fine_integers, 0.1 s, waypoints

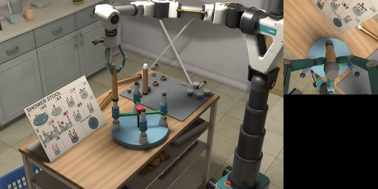R 613 -479 393, -4 -1 -100, -91 -42 4, 23, tips 0 -17 197, 16 10 198, -15 10 198. Base. Camera 1709 919 1383, -57 -62 -54, -74 68 0
61310,-47895,39306,26236,-16758,-409,2338,0,-1726,19726,1603,982,19804,-1528,991,19800,0,0,0

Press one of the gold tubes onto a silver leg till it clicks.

61307,-47911,36099,26234,-16770,-424,5107,0,1814,18298,-3402,-1892,16710,3447,-1888,16624,94,30,5
